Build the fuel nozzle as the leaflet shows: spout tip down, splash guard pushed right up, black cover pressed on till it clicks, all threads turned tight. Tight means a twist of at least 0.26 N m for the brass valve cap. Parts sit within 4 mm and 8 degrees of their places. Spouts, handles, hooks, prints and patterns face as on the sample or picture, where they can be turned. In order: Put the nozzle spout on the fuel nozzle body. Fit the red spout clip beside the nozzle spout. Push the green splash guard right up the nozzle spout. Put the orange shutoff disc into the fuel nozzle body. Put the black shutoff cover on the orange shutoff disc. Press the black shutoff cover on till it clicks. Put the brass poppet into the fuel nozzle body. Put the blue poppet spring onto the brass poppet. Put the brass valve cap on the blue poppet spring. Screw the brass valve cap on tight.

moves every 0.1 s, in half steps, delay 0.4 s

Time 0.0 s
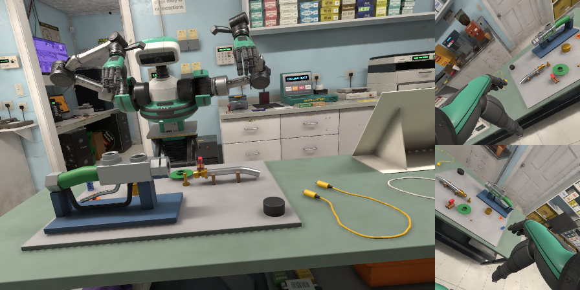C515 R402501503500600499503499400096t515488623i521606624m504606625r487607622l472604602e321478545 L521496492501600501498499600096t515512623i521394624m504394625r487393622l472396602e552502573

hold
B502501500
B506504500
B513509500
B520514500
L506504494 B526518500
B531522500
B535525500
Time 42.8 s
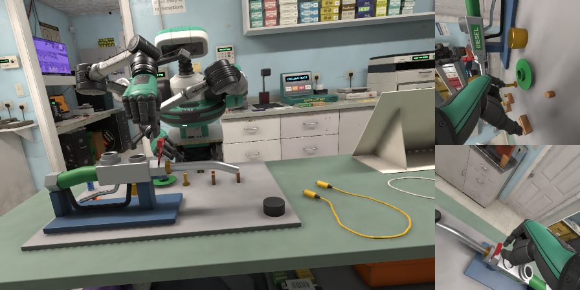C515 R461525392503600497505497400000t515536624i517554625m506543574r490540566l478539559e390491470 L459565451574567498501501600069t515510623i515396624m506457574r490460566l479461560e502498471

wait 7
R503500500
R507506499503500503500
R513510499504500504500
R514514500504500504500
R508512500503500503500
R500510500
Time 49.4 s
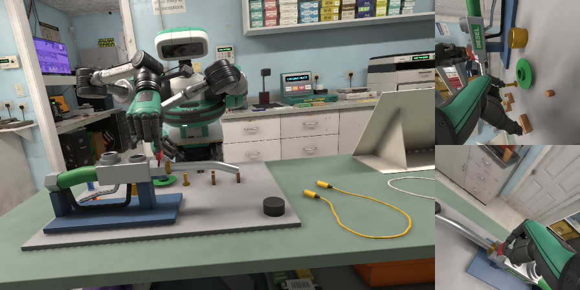C515 R461535392501600499505499400000t515543622i517552623m506543572r490540563l479539557e390494469 L460565451574567498501501600069t515510623i515396624m506457574r490460566l479461560e502498471

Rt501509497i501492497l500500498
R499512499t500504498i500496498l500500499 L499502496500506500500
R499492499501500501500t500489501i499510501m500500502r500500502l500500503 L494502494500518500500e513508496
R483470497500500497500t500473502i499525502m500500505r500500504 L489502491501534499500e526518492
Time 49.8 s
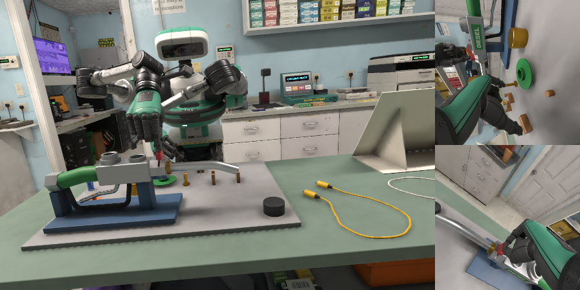C515 R461535392501600499505499400000t515543623i517553624m506544568r490540560l479539554e390494469 L460565451574567498501501600069t515510623i515396624m506457574r490460566l479461560e502498471

R459448498499500493500t500470502i499528502m500500504r500499504l500500506 L485502493501548499500e540528489
R425454501500502489500r500500502 L483500494500558500500e552532488
R398476502500502483500m500500504r500500502 L482500493500564500500e558518491
R381500499502502482500r500500502 L483502489499566499500
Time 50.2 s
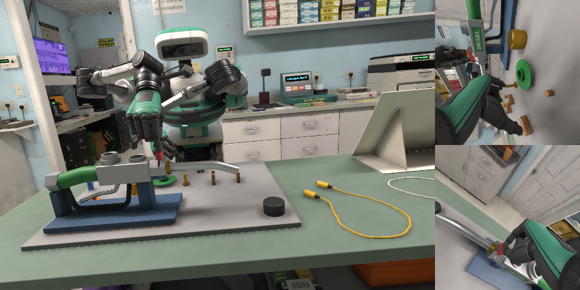C515 R460534392501600499505499400000t515538623i516558624m506544568r490540560l479539554e389493469 L459566450574567492510501600069t515510623i515396624m506457574r490460566l479461560e504500470

R376508496502502482500r500500502e409524547 L483502486499566499500
R383518498503502483500e422524549 L483502489500566500500
R393528499503502483500r500501501 L485500487501566501500
R414534501502502484500 L487502487501562501500
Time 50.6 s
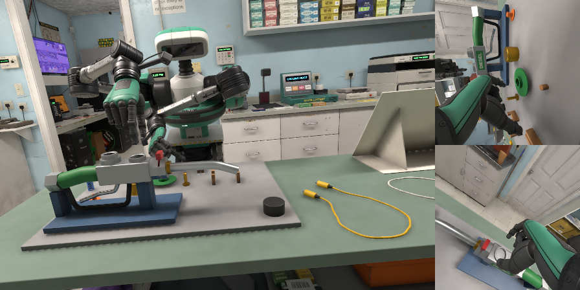C515 R445527392510599499504499400036t515512625i515582626m506543573r490539564l478539559e373495476 L455566448565567464549500587069t515510623i515396624m506457574r490460566l479461560e515503468

R438530499500502489500 L489504486500560500500
R466518500 L490502487500550500500
R487508501501500499500 L494500491500536500500
L497500494501520501500
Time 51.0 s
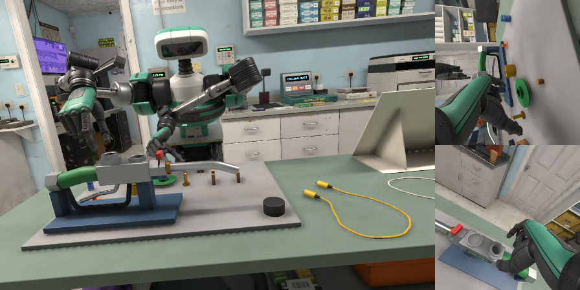C515 R422531391522597500502500400037t515511625i515582626m506543574r490540566l479539559e359500485 L450566444542567438583501556069t515510623i515396624m506457574r490460566l479461560e528497469

hold
hold
L500500500500500500500
R500500500 L500500500
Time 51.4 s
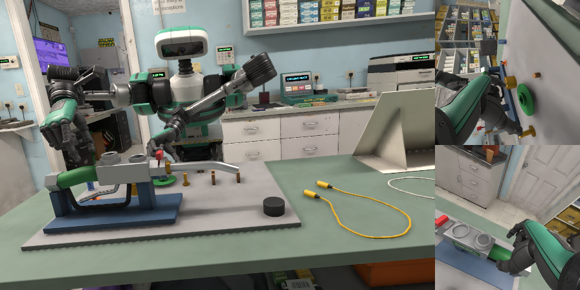C515 R416534391526597501502500400037t515511625i515582626m506544574r490540566l479539559e357502487 L448566442521566428596501528069t515510623i515396624m506457574r490460566l479461560e537495471

hold
hold
hold
hold
R500500500
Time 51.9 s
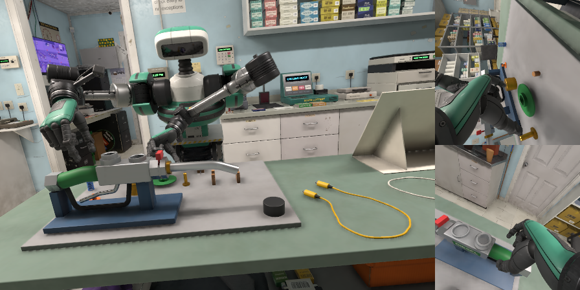C515 R416534391526597501502500400037t515511625i515582626m506544574r490540566l479539559e357502487 L447566441519567428596501526069t515510623i515396624m506457574r490460566l479461560e538495472

hold
L500502500
L500514503
L500526503e494514494
Re500498500 L501536504e493518493
L501536501e492520494
L500530500
L501526501
hold
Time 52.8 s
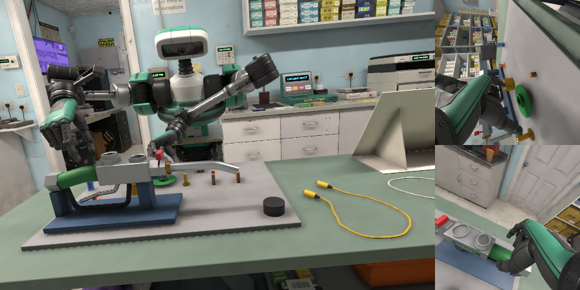C515 R416534391526597501502500400037t515511625i515582626m506544574r490540566l479539559e357503487 L447570442519567428596501526069t515510623i515396624m506457574r490460566l479461560e536498471

L500506500
hold
hold
hold
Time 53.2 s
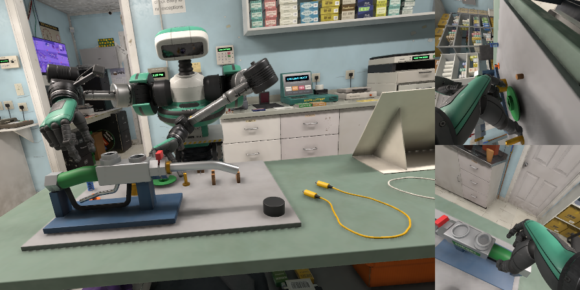C515 R416534391526597501502500400037t515511625i515582626m506544574r490540566l479539559e357502487 L448576442519567428596501526069t515510623i515396624m506457574r490460566l479461560e535501470

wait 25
R504514501t500504500i500496500 Lt500493501i500508501
R508530500t500505500i500495500 Lt500487501i500514501
R511542500 Lt500495501i500505501
R511540500t500504500i500495500 L500500500t500492501i500507501m500500499r500500499l500500499
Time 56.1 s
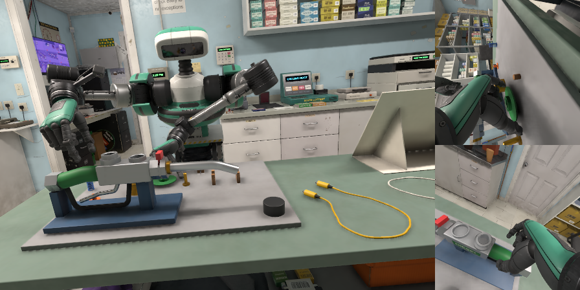C515 R416534391526597501502500400037t515511625i515582626m506544574r490540566l479539559e357502487 L447576442519567428596501526069t515510623i515396624m506457574r490460566l479461560e535501470

R510536501t500504500i500495500 Lt500501500i500504500m500500501r500500501l501500500
R507530501t500504500i500495500 Lt500496500i500505500m500499500r499500500
R504518501t500504500i500495500 Lt501490501i501509501m500500497r500500498l500499498
Rt500504500i500495500 Lt501484501i501512501r500500497l500500497
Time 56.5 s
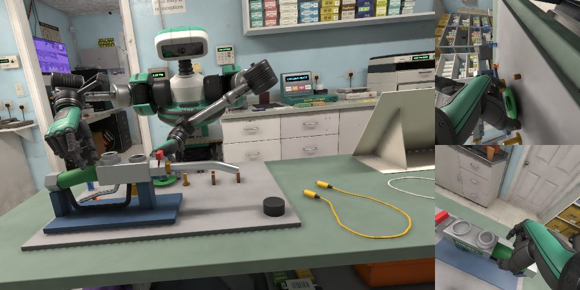C515 R418541391526597501502500400029t515516625i516577626m506544574r490540566l479539559e357504486 L447576442519567428596501526054t515501625i515406626m506457574r490460565l478461559e535501470

Rt500504500i500495500 Lt500485501i501513501m500500497r500500497l501500497
Rt500502499i500497499 Lm500500497r500500497l501499498
Rt500507498i500492498m500500498r500500499l500500499 Li500514500m500500497r500500497l501499498
Rt500513497i501487496m500500497r500500497l501500497 L500498500m500500497r500500497l500500498
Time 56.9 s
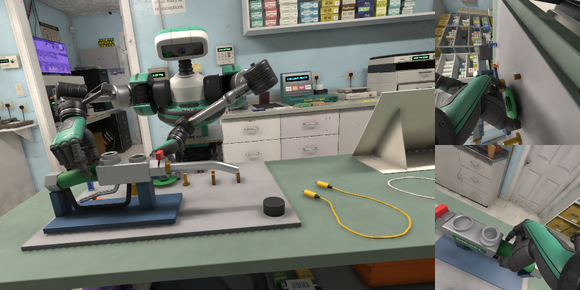C515 R419545391526597501502500400022t515520625i516571626m506543574r490540566l479539559e357506486 L447576442519567428596501526051t515499625i515409626m506457571r490460564l479460557e535501470

Rt501514497i502486496m500500497 L501480501m500500497r500500497l500500498
Rt501514498i502486497m500500497r500500497l501501497 L500458500501498501500
Rt501514497m500500497r500500497 L501428499511490503500m500500497r500499498l500499498e508452511
Rm500500497l500500498 L501408496523482506500e515438516
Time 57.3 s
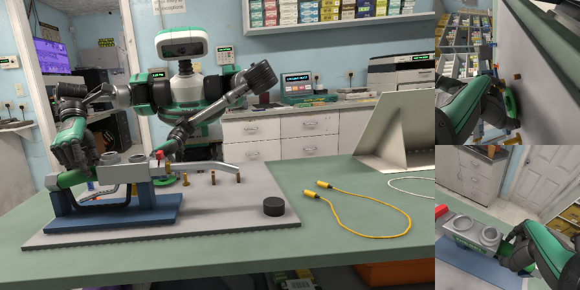C515 R419545391526597501502500400020t515521624i515569625m507544573r490540565l479539558e357506486 L447576442519567428596501526051t515499625i515409626m506457568r490460560l479460555e535501470

Rm500500497r500500497l500500498 L501390493534474509500e515430521
Re500498500 L503386492542468512500m500499499r500499499l500499499e514440523
Rm500500497r500501497l500501498e501496499 L510382485547464516500e518448524
L520392483549462519500
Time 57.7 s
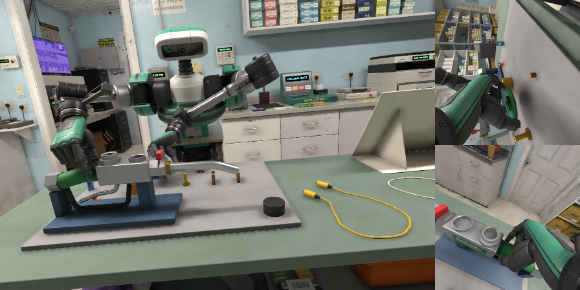C515 R419545391526597501502500400019t515522624i515569625m507544569r491540561l479540555e357506486 L448563442522572435595501532051t515499625i515409626m506456564r490459558l479459552e538493472

Rm500500497r499501498l500501498 L538406471548462523500m500499499r499499499
L557424455546462527500
L577450441544464533500
Rm500501499r500501499 L590472434538464536500
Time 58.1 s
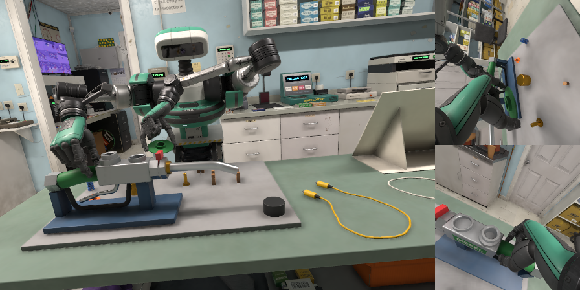C515 R419545391526597501502500400019t515522624i515569625m507544565r491541558l479541553e357506486 L450542440526590466584496554051t515499625i515409626m506456563r490458557l478458551e542483477

L598490432534466537500e570542526
L600496430529468536500e561536527
L600500430528468537500
L598502432528468537500
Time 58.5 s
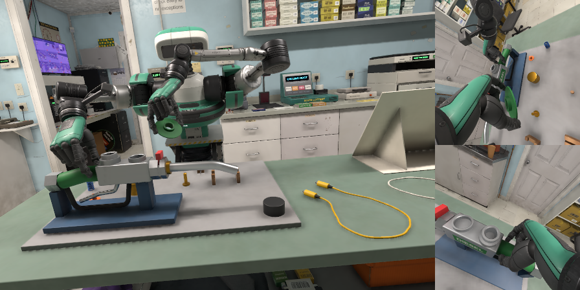C515 R419545391526597501502500400019t515522624i515569625m507544563r490541557l478541551e357506486 L463530430509600499569494572052t515499625i514409626m506455562r490458556l478458551e554488480

L600502430528468537500
L600502433528468537500
L600506433528468537500
L598508434528468537500e507526504
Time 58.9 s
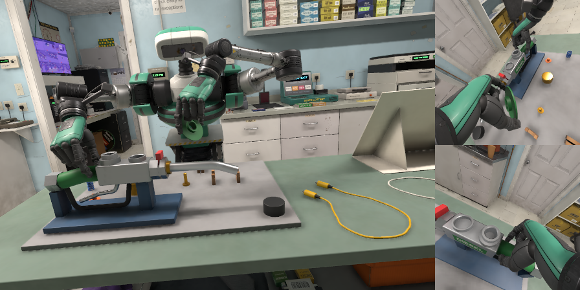C515 R419545391526597501502500400019t515522624i515569625m507545563r490542556l478541551e357506486 L482530417481596519552493585052t515499625i514409626m506455562r490458556l478458551e565496485

L597518436528466540500
L591530441525464543500
L574558455522462545500
L554582469515462547500
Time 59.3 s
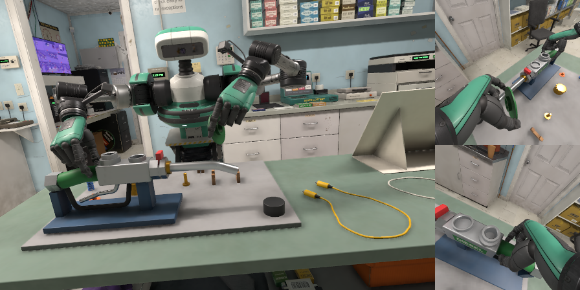C515 R419545391526597501502500400019t515522624i515569625m507545563r490542556l478541551e357506486 L501530403452582530535487593052t515499625i514409626m506455562r490458556l478458551e568503487

L528596483510468541500
L510594493504474533500e518558527
L494572500503484520500e510538516
L489548503
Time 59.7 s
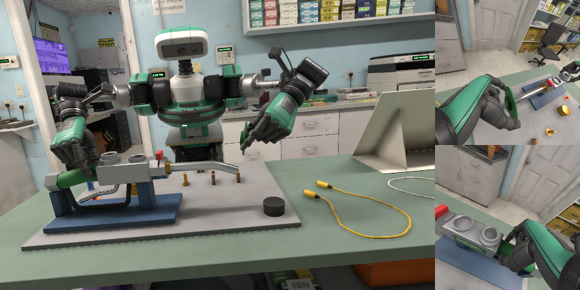C515 R419545391526597501502500400019t515522624i515569625m507545563r490542556l478541551e357506486 L515540394422558524515480597052t515499625i514409626m506455562r490458556l478458551e570513488

L490522501
L494508500
hold
hold
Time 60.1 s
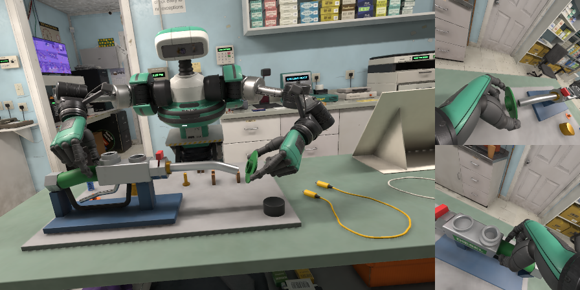C515 R419545391526597501502500400019t515522624i515569625m507545563r490542556l478541551e357506486 L515555392411544515506479597052t515499625i514409626m506455562r490458556l478458551e572522492

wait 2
L491502503
L486504506499502499500
L483502506
L483498503
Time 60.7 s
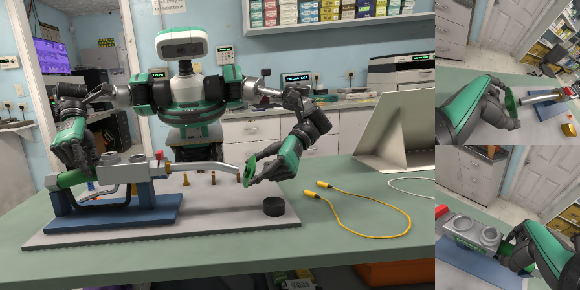C515 R419545391526597501502500400019t515522624i515569625m507545563r490542556l478541551e357506486 L515556392412544515506479597052t515499625i514409626m506455562r490458556l478458551e572523492

L484496501
L486496500
L486494500
L486494500
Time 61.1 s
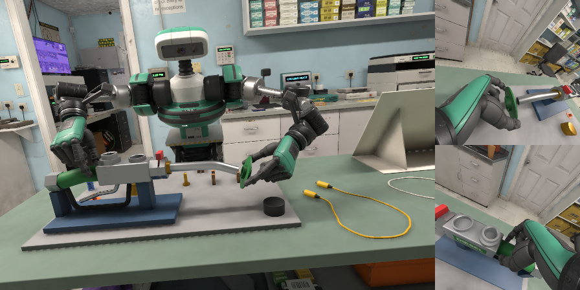C515 R419545391526597501502500400019t515522624i515569625m507545563r490542556l478541551e357506486 L512556393412545516507479598052t515499625i514409626m506455562r490458556l478458551e572523492

L487494501
L487494501
hold
L490496501
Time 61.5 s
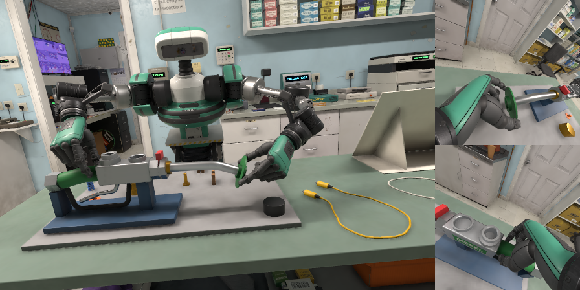C515 R419545391526597501502500400019t515522624i515569625m507545563r490542556l478541551e357506486 L509556393412545516507479598052t514499625i514409626m506455562r490458556l478458551e572523491

R503500500 L493498501500502500500
hold
Lt502486500i502511500r500499499
L496500501
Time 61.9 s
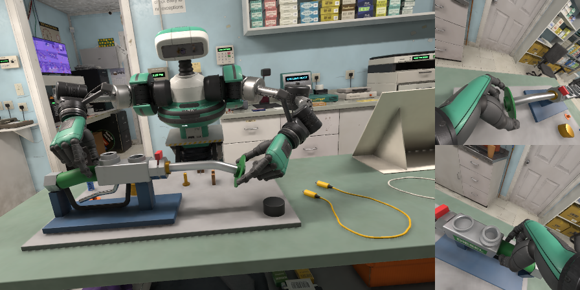C515 R418545391526597501502500400019t515522624i515569625m507545563r490542556l478541551e357506486 L508555393412545516507479598052t513499625i514409626m506455562r490458556l478458551e571522491

L490500501499500499500
L483500503499502496500
L477500503499504496500
L480500503t501488499i500509499
L487500501499502499500
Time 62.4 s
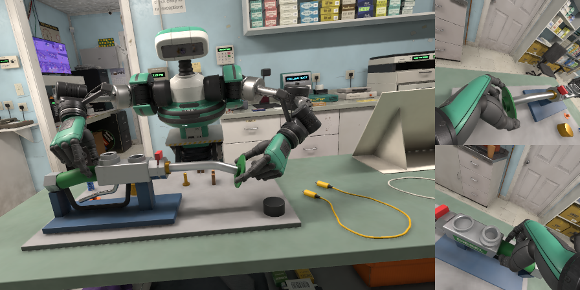C515 R419545391526597501502500400019t514522624i515569625m507545563r490542556l478541551e357506486 L507555393412545516507479598049t514498625i515413625m506455562r490457556l478458551e571523491

R504500501500500500500 Lt501494499i499502500m500500501
Lt501496499i499498500m500501502r500500502l501501501
Lt500497500i499497501m500501504r500501503l501501502
Lt500498500i499498500m500501505r500501504l501501503
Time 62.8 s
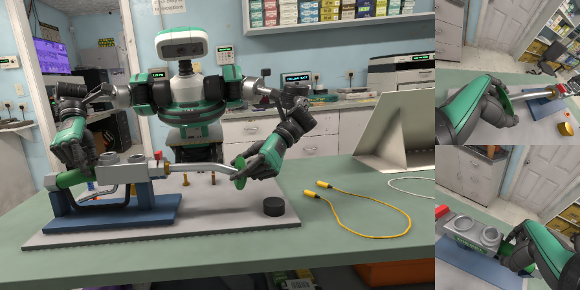C515 R418545391526597501502500400019t514522624i515569625m507545563r490542556l478541551e357506486 L504555394413547517508480598035t515489625i516423625m507455562r490457556l478458551e571522490

L501504501t500499500m499501506r500501504l500501503
L511508500t500499500m499500505r500501503l500501503
L518510499i500501500m499500504r500501503
R503502500 L523510497500502500500t499499500i500500501m500500503l501501502
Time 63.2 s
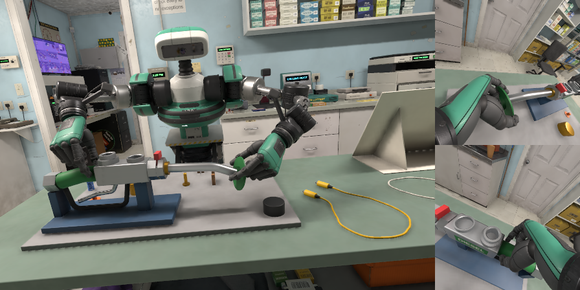C515 R418545391526597500501500400019t513523624i515569625m507545563r490542556l478541551e357506486 L504555393414547517509480598037t515490624i516420626m507456564r490458558l479459553e571522490

L516504496497508503500m500500503r500500502
L509500494494516506500
L501498493491522506500t500504500i499493499m500500503r500500502l500500502
L500498492491522506500t500506500i499491499m500500503r500500502
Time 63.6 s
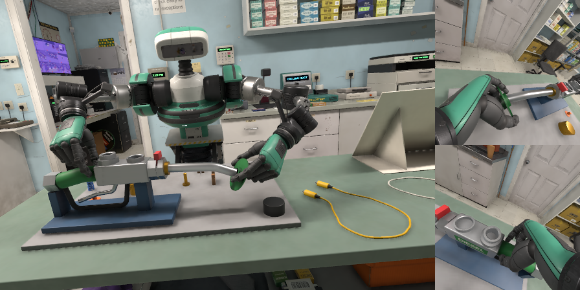C515 R418545391526597500501500400019t514523624i515569625m507545563r490542556l478541551e357506486 L506556393414547518509480598038t515491624i516419625m506457570r490459562l478460556e570523490

L500498494494518506500m500499503
L501498496496514504500i500498500m500499502l500500501
Lr500501501
Rt503513498i502486496r500501499
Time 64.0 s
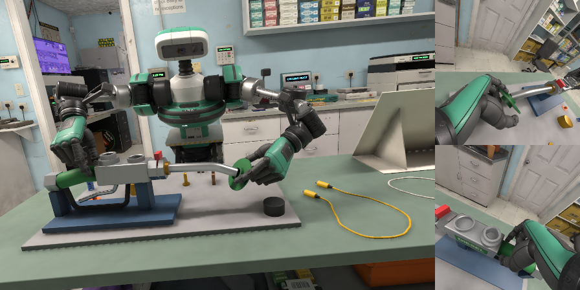C515 R419545391526597500502500400019t514523624i515569625m507545563r490542556l478541551e357506486 L508556392415546525521485597041t515492624i515415626m506457573r490459565l479461558e565526486

hold
hold
L500498500499504496500
L500498500496506490500e494482491
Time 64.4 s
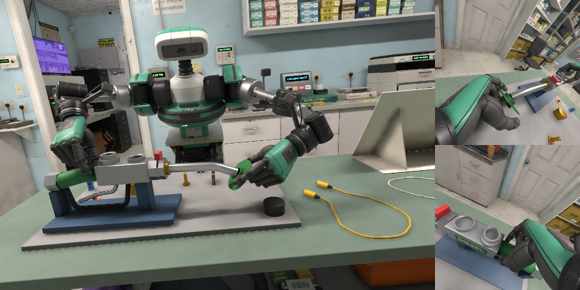C515 R419545391526597500502500400019t514523624i515569625m507545563r490542556l478541551e357506486 L508556392416544531529488595047t515496624i515411625m506456575r490460566l478461560e561526483

L499496499493510482500m500500499
L500494497493512476500
L500494497493516470500
L500494497492516469500
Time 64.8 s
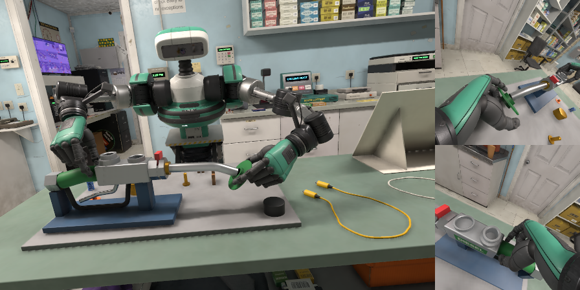C515 R419545391526597501502500400019t515522624i515568625m507545563r490543556l478541551e357506486 L508556392417546532530488595047t515496624i515411625m506456575r490460566l478461560e560525482

L499494499492516469500m500501500
L499494499493514473500
L499496499495510480500
L497496497496506484500m499500499
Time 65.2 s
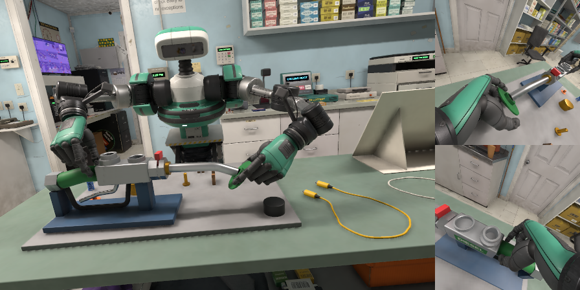C515 R419545391526597501502500400019t515522624i516568625m507545563r490543556l478541551e357505486 L509556391429561536537487592047t515496624i515411625m506456575r490460566l478461560e557519479

L492496500497504491500
L487494501
L487494501
L489494500
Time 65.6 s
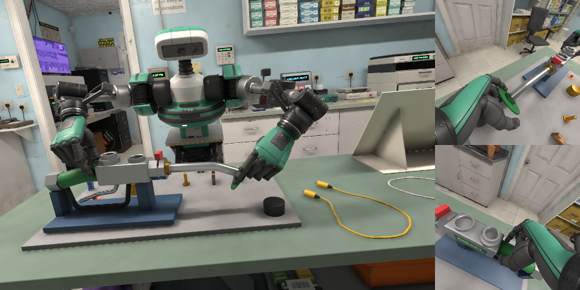C515 R419545391526597501502500400019t515522624i516568625m507545563r490543556l478541551e357506486 L509556391444573539542485589047t515496624i515411626m506457575r490460566l478461560e554515477

L492496500m501500501
hold
hold
hold
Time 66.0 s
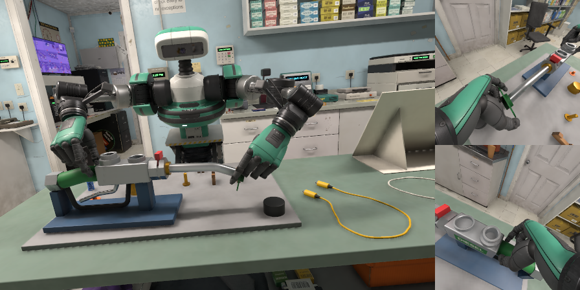C515 R419545391526597501502500400019t515522624i516568625m507545563r490543556l478541551e357506486 L507555391446575539543484589047t515496624i515411625m505457574r490460566l478461560e554515477

L499500501496498501500
L499500501490496501500
L501500504483494500500
L501500504477492500500
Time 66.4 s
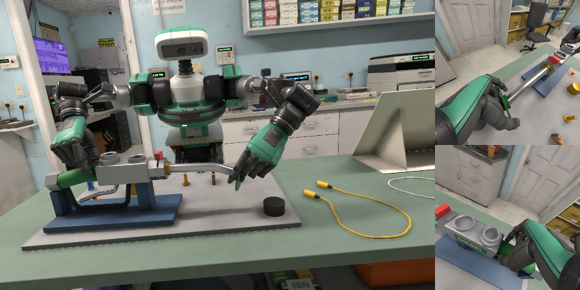C515 R419545391526597501502500400019t515522624i516568625m507545563r490543556l478541551e357506486 L507554391446575539543484589047t515496624i515411625m506457575r490460566l478461560e554515477

L500500506475490503500
L499500504475490503500e548504540
L500500506473490501500
L500500506473490501500
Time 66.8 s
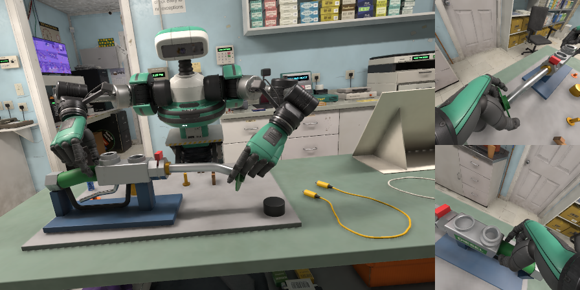C515 R419545391526597501502500400019t516522624i516568625m507545563r490543556l478541551e357506486 L506554391445578531540492591047t515496624i515411625m506457575r490460566l478461560e561516481

L500502506472490503500
L499502504472490503500
L497502506475490503500
L497500506477490503500
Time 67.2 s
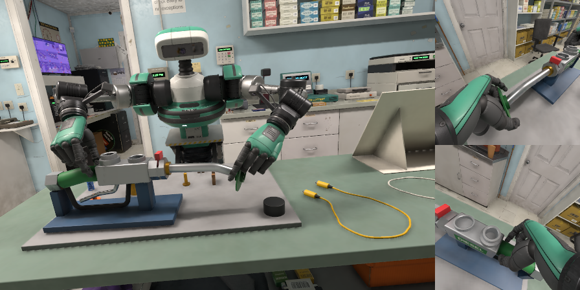C515 R419545391526597501502500400019t516522624i516568625m507545563r490543556l478541551e357506486 L506555392443581512534510594047t515496624i515411625m506457575r490460566l478461560e570517489

L499502504482492501500
L500500503487496501500
hold
hold
